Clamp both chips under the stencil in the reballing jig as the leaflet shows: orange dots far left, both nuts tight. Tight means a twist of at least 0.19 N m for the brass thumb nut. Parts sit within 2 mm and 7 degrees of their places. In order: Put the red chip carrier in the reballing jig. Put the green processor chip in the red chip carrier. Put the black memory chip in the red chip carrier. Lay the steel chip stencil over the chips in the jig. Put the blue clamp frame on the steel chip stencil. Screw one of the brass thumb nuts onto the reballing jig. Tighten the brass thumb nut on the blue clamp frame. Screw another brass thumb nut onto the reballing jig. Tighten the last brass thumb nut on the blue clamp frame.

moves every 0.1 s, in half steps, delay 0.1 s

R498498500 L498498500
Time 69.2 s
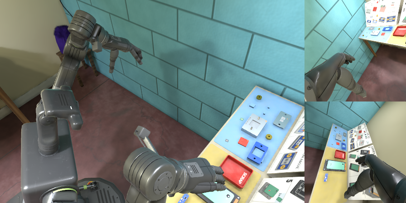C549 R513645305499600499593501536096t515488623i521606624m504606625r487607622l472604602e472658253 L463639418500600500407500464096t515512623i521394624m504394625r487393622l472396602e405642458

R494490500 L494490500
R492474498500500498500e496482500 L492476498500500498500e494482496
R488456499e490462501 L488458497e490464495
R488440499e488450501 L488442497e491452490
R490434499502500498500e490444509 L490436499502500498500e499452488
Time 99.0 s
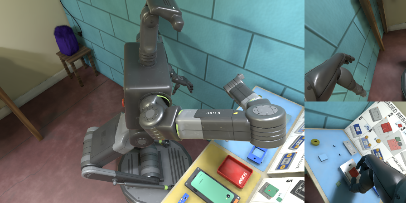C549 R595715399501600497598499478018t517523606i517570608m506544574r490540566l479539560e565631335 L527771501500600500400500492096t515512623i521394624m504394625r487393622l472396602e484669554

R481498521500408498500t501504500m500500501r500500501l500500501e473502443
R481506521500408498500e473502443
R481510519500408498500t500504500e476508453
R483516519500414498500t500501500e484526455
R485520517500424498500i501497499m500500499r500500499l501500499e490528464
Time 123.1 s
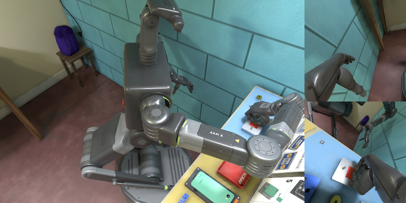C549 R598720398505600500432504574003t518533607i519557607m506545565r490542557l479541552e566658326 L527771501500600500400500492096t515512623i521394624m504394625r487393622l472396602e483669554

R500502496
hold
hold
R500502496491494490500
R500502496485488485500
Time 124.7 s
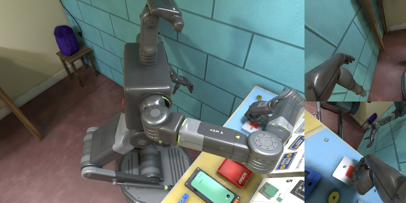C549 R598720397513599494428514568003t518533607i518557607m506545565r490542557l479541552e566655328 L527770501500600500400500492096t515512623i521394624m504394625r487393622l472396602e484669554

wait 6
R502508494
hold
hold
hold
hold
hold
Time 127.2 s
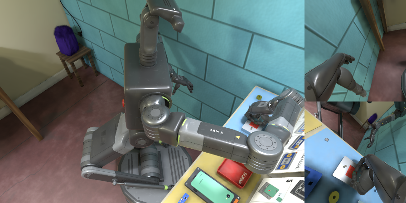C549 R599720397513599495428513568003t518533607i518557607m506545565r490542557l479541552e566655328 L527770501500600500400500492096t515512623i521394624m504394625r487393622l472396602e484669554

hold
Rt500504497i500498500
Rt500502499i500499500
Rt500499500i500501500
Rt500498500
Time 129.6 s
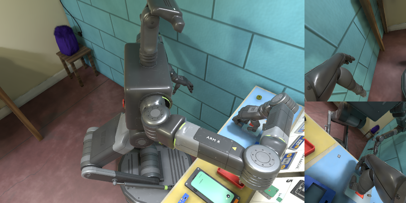C549 R580715387506600499418506557011t518529607i518565608m506544570r490541561l478540555e560653316 L527770501500600500400500492096t515512623i521394624m504394625r487393622l472396602e483669554

R407526453505480514500m500500503l500500502
R436528467503486510500r500500502
R465528482500492508500m500500501r500500502l500500502
R486520493
Rr500500502
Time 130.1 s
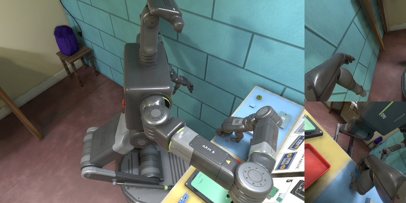C549 R563721379498600502412497547010t518529606i518565608m506544574r490541564l478540558e552657306 L527770501500600500400500492096t515512623i521394624m504394625r487393622l472396602e483669554

R498502500
Rr500499502l501499501
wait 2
R502504500500498500500
R502510502
R502514504
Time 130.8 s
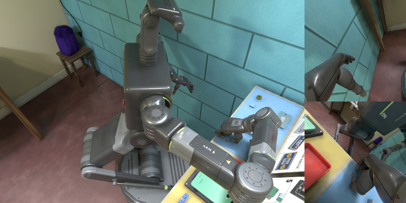C549 R563722379497600502412497546010t518529606i518565608m506544574r490540566l479539560e552658306 L527770501500600500400500492096t515512623i521394624m504394625r487393622l472396602e483669554

R500512502
R500510500
R500508500
R500506500
hold
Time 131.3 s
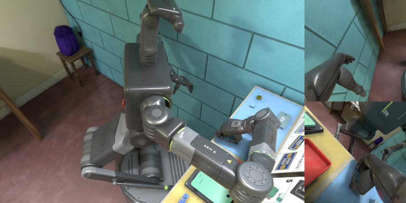C549 R563725380497600502411497546010t518529606i518565608m506544574r490540566l479539560e553660307 L527770501500600500400500492096t515512623i521394624m504394625r487393622l472396602e483669554

Rt500501501
Rt500502501i500497500
Rt499505501i500495500
R500504498i500495500
Rt500504500i501495500
Ri500495500
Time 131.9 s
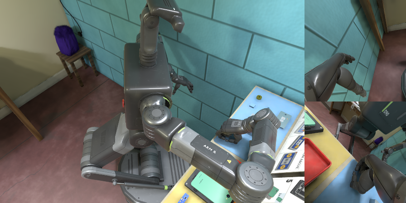C549 R563725380497600502411497546004t517533606i518560608m506544574r490540566l479539560e553660307 L527770501500600500400500492096t515512623i521394624m504394625r487393622l472396602e484669554

Ri500495500
Rt500498500i500499500
Rt501501499i501498499m500500498r500500498l500500499
R500500498t501502498i501498498m500500497r500500497l500500497
R500492498t500504499i500497499m500500497l501500497
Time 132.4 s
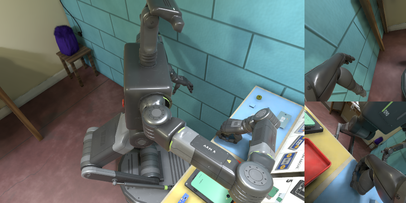C549 R563726380497600502411497546002t518533606i519557607m506544573r490540565l479539559e553660307 L527770501500600500400500492096t515512623i521394624m504394625r487393622l472396602e483669554

R500488496t500503499i500496499m500500497r500500497
Rm500500497r500500497l501500498
hold
R500498500t500504498i501495497m500500497r500500497l500500498
hold
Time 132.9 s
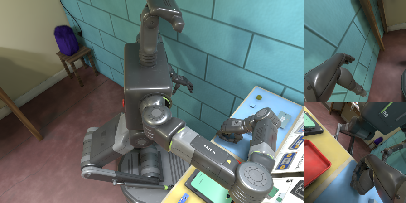C549 R563724380497600502411497546002t518534606i518557608m506544569r491540561l479539555e553659307 L527770501500600500400500492096t515512623i521394624m504394625r487393622l472396602e483669554

Rm500500497r499501498l500501498
hold
hold
R500490498t500503498m500501499r500501499l500501499
R500482498
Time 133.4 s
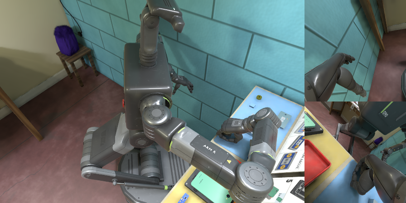C549 R563724380497600502411497546002t518534606i518557608m506544565r490541559l479540553e553659307 L527770501500600500400500492096t515512623i521394624m504394625r487393622l472396602e483669554

R504470500
R510464503500504500500r500501499e502480502
R533458514500508500500e513478515
R555458525500512500500e524480529
R580468538500518500500e534488544
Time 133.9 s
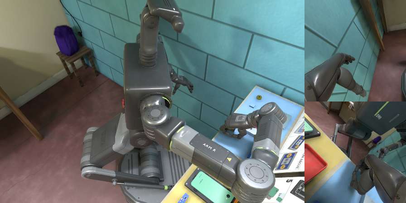C549 R568716381497600502413497549003t518534606i518557608m506545564r490542557l479541552e553656308 L527770501500600500400500492096t515512623i521394624m504394625r487393622l472396602e483669554

R594480545500522500500e541494556
R602498545500522500500e543502564
R596514541500522500500e539510564
R574526532500518498500
R549532521500512498500
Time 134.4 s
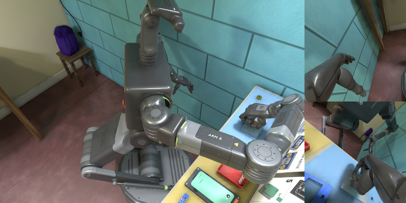C549 R590715392497600502423496563003t518534606i518557608m506545564r490542557l479541552e563655321 L527770501500600500400500492096t515512623i521394624m504394625r487393622l472396602e483669554

R527530511
R510522503
R502510500
R498504498502502498500
R498500498
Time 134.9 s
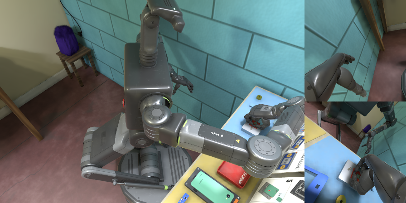C549 R595720394497600502425497566003t518534606i518557608m506545564r490542557l479541552e566659327 L527770501500600500400500492096t515512623i521394624m504394625r487393622l472396602e484669554

hold
hold
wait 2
R498496498496500496500
R498494498494500492500
hold
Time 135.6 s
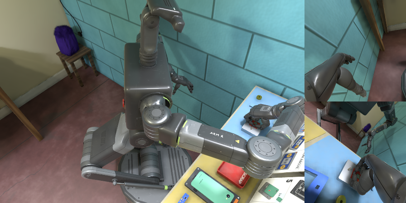C549 R595720394499600501426499567003t518534606i518557608m506545564r490542557l479541552e565659326 L527771501500600500400500492096t515512623i521394624m504394625r487393622l472396602e484669554

hold
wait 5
R500498500
hold
hold
hold
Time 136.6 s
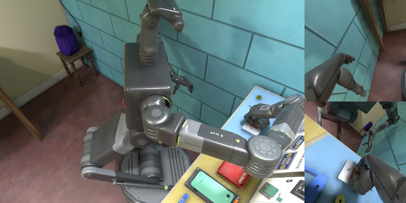C549 R595720394501600500426501567003t518534606i518557608m506545564r490542557l479541552e565657326 L527770501500600500400500492096t515512623i521394624m504394625r487393622l472396602e484669554

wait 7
R500498496
hold
hold
hold
hold
hold
hold
R498498500
Rt499503498i501495498
hold
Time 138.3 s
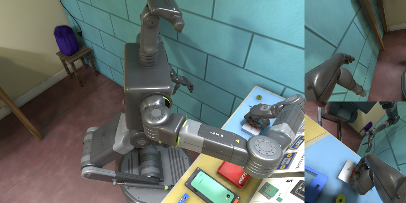C549 R596720394501600500426501567003t518534606i518557608m506545564r490542557l479541552e565658326 L527770501500600500400500492096t515512623i521394624m504394625r487393622l472396602e484669554

hold
hold
hold
hold
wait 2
R498498496502510504500
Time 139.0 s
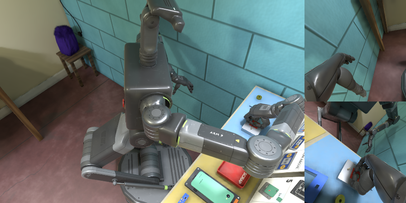C549 R596720394501600500426501567002t517534606i519557609m506545564r490542557l479541552e565658326 L527770501500600500400500492096t515512623i521394624m504394625r487393622l472396602e484669554

R498498496506518508500
R498498496506516508500
hold
hold
hold
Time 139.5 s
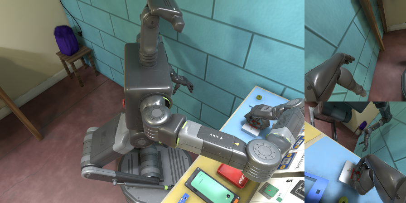C549 R595720394497600503432496573002t517534606i519557609m506545564r490542557l479541552e564659324 L527770501500600500400500492096t515512623i521394624m504394625r487393622l472396602e484669554

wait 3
R498500498
hold
hold
R500500498t500502499i500496498
Rt500501499i500499499
Rt500499500i500501500
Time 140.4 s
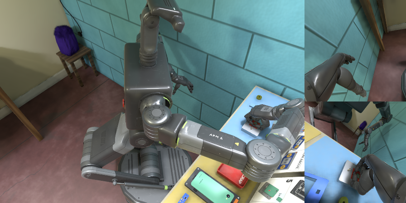C549 R595720394497600503432496573002t517534606i518557609m506545564r490542557l479541552e564659324 L527770501500600500400500492096t515512623i521394624m504394625r487393622l472396602e484669554

Rt500498500i500502500
Rt500497500i500502500
Rt500496500i499505500m500500501r500500501l500500501
Rt500498500i499505500m500499503r500500502
Rm500499505r500499504l501498503
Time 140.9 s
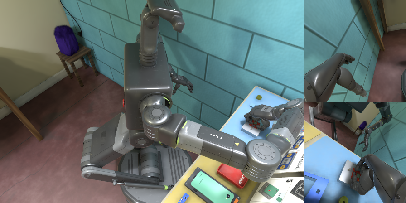C549 R595720394497600503432496573008t517530606i518561608m506545565r490542558l478541553e564659324 L527770501500600500400500492096t515512623i521394624m504394625r487393622l472396602e484669554

Rt501501500m500500506r500499505l501498503
Rm500500505r500499505l500498503
Rr500500502
Rr500500502l500500502
Rm500500501
Ri500499499m500500502r500500502l501500502
R498490498
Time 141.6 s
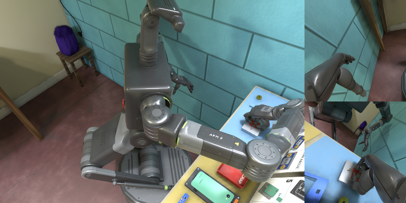C549 R595720394497600503432496573008t517531606i517564608m506544572r490541565l479539558e564659324 L527770501500600500400500492096t515512623i521394624m504394625r487393622l472396602e484669554

R500478498500502500500e500484498
R504468500500514500500e495478490
R510466501500530500500l500501501e489478481
R518470503500552498500e482482469
R526474505500572498500e476480459
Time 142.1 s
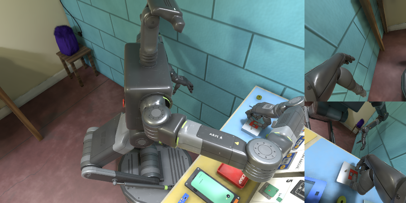C549 R596715394498600503439496579008t517531606i518563608m507544574r490541566l479539559e563656322 L527770501500600500400500492096t515512623i521394624m504394625r487393622l472396602e483669554

R532480504500586500500e472476455
R534482506500594500500e472468459
R536484506500596498500e474458469
R536486508500594498500e479448481
R534488508500588498500e486436497
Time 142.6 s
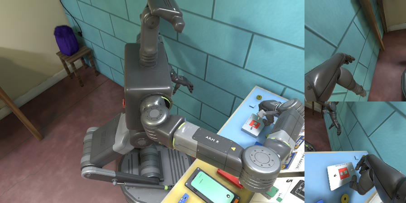C549 R603711396500600502496498600008t518531606i518563608m507544574r490541566l479539560e557649313 L527771501500600500400500492096t515512623i521394624m504394625r487393622l472396602e483669554

R530492506500580500500e495418518
R528494505500570498500e498410534
R526494503500566498500e502420544
R522496503500564500500e506456534
R522496503500564502500e513496523
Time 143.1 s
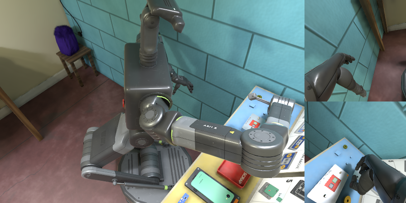C549 R613709399502600501564498577008t518531606i518563608m507544574r490541566l479539560e556631318 L527771501500600500400500492096t515512623i521394624m504394625r487393622l472396602e483669554

R526496503500570500500e519518519
R532496504500582500500e528514541
R538496508500592498500e533498564
R539496510500598500500e536492584
R539498510500598500500e537494600
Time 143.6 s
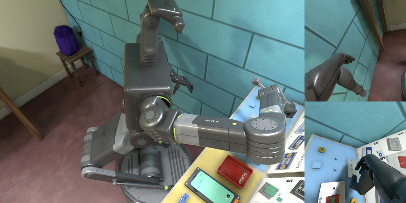C549 R619709400501600500595499532008t518531606i518563608m507544574r490541566l479539560e561631327 L527770501500600500400500492096t515512623i521394624m504394625r487393622l472396602e483669554

R536502508498598500500
R534502508498592500500
R528504507500580500500
R520506503500562502500e519534563
R514506499500542500500e514532543
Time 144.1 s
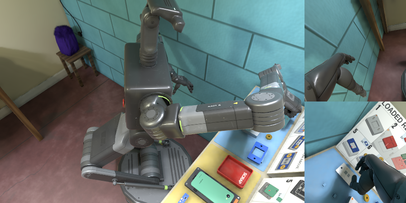C549 R630709402501600499587499450008t518531606i518563608m507544574r490541566l479539560e569633349 L527771501500600500400500492096t515512623i521394624m504394625r487393622l472396602e483669554

R508504500500526500500e509526526
Re505512516
hold
hold
hold
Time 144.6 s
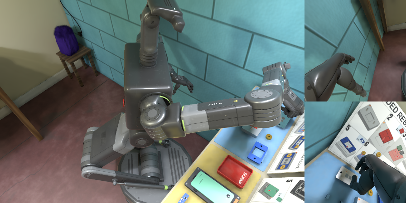C549 R632711402500600499574499433008t518531606i518563608m507544574r490541566l479539560e571638355 L527770501500600500400500492096t515512623i521394624m504394625r487393622l472396602e484669554

hold
hold
Rt500499501i500501502
Rt500494507i499508510m499501507
Rt501481516i501523517m498511531
Rt501467516i504534514m497537547
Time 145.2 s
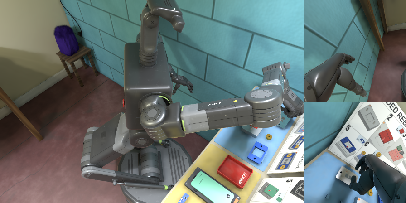C549 R632711402500600499574499433015t518527611i517569615m506544579r490541566l479539560e571638355 L527771501500600500400500492096t515512623i521394624m504394625r487393622l472396602e484669554

Rt500468510i504531505m500558540
Rt498477501i505517499m502544518
Rt497490498i504506498m502525502
Rt497496499m501511500
hold
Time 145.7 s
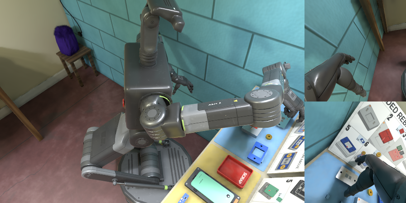C549 R632711402500600499574499433096t516490624i523605624m506601625r490541566l479539560e571638355 L527771501500600500400500492096t515512623i521394624m504394625r487393622l472396602e484669554

Ri500501500
Rt500499500
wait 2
R498502496t500502501i500494502m500498500
R500506496t500508501i500488501m500493499
R500510496t500512502i500485501m500489500
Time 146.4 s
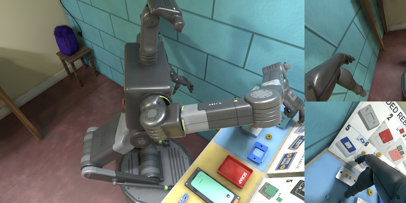C549 R632711402500600499574499433096t515489623i524603625m506605626r490541566l479539560e571638355 L527770501500600500400500492096t515512623i521394624m504394625r487393622l472396602e484669554

R500508496t500512501i500489500m500488500
R498512496t500512500i500496500m500488500
R498516498t500509500i500496500m500495500
R498524498t500503500i500496500m500495500
R500528498i500501500m500499500
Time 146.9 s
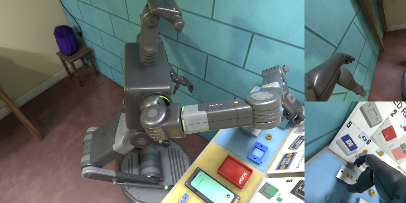C549 R632715402500600499574499433067t515507625i524588626m506589625r490541566l479539560e571640355 L527770501500600500400500492096t515512623i521394624m504394625r487393622l472396602e484669554

R500532498t500503500i499500500m500497500r500500498l500500498
R498528498t500499500i500501500m501500500r500499500l500499500
R496518498t500502500i500497500m500498500r500500499l500500499e504522498
R498506498t500500499i500499500r500500501l500500501e504520496
Rt500501500e502514496
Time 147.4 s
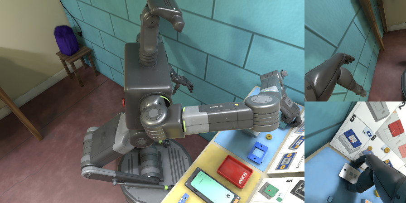C549 R632721402501600499574499433064t515508625i523586626m506586625r490540565l479539559e572644355 L527771501500600500400500492096t515512623i521394624m504394625r487393622l472396602e484669554

Rt500503500i500499500m500497500r500500499l500500499
R498502498t500501500m501500500r500500501l501500500
hold
Rt500505500i500496500m500495500l500500501
Rm500495500
Ri500496500m500495500
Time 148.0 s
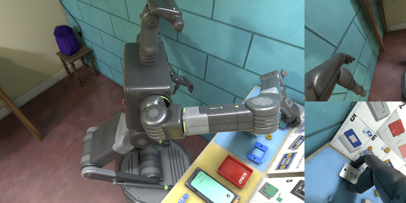C549 R632721402500600500574499433060t515508624i523583626m507582625r490540566l479539560e572646355 L527771501500600500400500492096t515512623i521394624m504394625r487393622l472396602e484669554

Rt500505500i500496500m500495500
Ri500495500m500495500
Ri500495500m500495500
Rt501505500i500495500m500495500
Rt501506500i500494500m500495500
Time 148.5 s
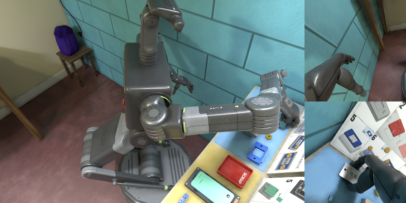C549 R632721402500600500574500433052t515509624i523577626m507575625r490540566l479539560e572646355 L527770501500600500400500492096t515512623i521394624m504394625r487393622l472396602e484669554

Ri500494500m500495500
Rt500501500i500494500m500499500
R498496498t500505500i500498499m500498499r500500499
R498488498t500507500r500500497l500500498
R498480498t500508500i500499499m500497499
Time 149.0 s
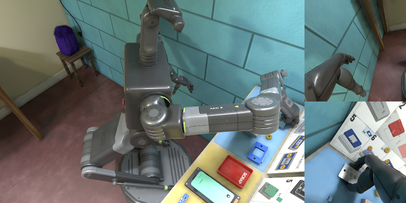C549 R632721402500600499574499433047t515509624i524572626m507572625r490540566l479539560e572646355 L527771501500600500400500492096t515512623i521394624m504394625r487393622l472396602e484669554

R496472498i500497500r500500497l501500497
R484468495r500500497
R468464492
R441464483r499501498l500501498
R417468478e486464455
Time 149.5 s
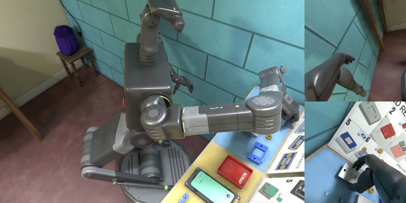C549 R628714401501600499574499433047t515511624i524572626m507572625r491540561l479539556e572642352 L527770501500600500400500492096t515512623i521394624m504394625r487393622l472396602e484669554

R395476475e483466451
R383486476e484472457
R395498479e488486467
R417504482e493494480
R445508487e495496488
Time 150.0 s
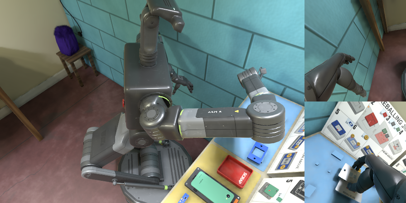C549 R606710397501600499575498433047t515511624i524572626m507572625r490541560l479540555e568635341 L527770501500600500400500492096t515512623i521394624m504394625r487393622l472396602e483669554

R469508490e498500492
R486504495
hold
hold
hold
hold
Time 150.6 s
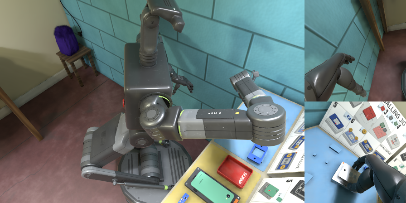C549 R598712395501600499574499433047t515511624i524572626m507572625r490541560l479540555e567635339 L527771501500600500400500492096t515512623i521394624m504394625r487393622l472396602e484669554

hold
hold
R502500498500498500500t501506500
R504502498
R504502496500498500500
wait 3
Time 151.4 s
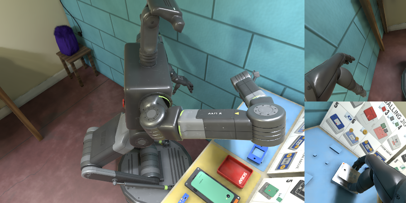C549 R599712395500600499575499434047t515510625i524572626m507572625r490541560l479540555e567635339 L527770501500600500400500492096t515512623i521394624m504394625r487393622l472396602e484669554

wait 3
R498500498502498498500
R498500500504496498500
hold
R498500498
hold
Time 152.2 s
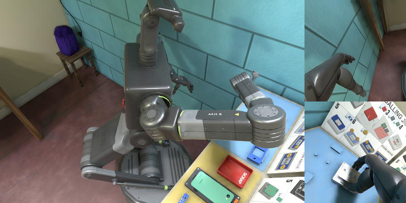C549 R599713395501600500576499435047t515510625i524572626m507572625r490541560l479540555e567636338 L527770501500600500400500492096t515512623i521394624m504394625r487393622l472396602e484669554

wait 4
R500496498
R500496498500502500500
hold
hold
hold
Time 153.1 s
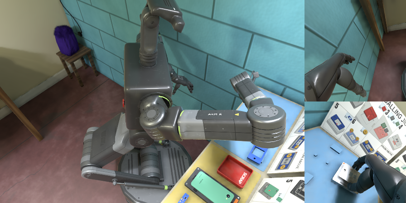C549 R599713395501600500576499435047t515510625i524572626m507572625r490541560l479540555e567636338 L527770501500600500400500492096t515512623i521394624m504394625r487393622l472396602e484669554

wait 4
R500502498
R500508498
R498514498
R498514498
hold
R500502498t500505500m500498500
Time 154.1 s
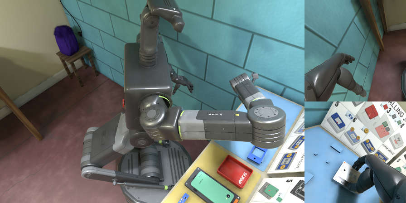C549 R599715395501600500576499435047t515510625i524572626m507572625r490541560l479540555e568637338 L527770501500600500400500492096t515512623i521394624m504394625r487393622l472396602e484669554

Rt500502500i500499500m500499500
Rt500499500i500501500m500501500
Rt500499500i500502500m500501500
Rt500498500i500502500m500502500
Rt500497500i500503500m500503500
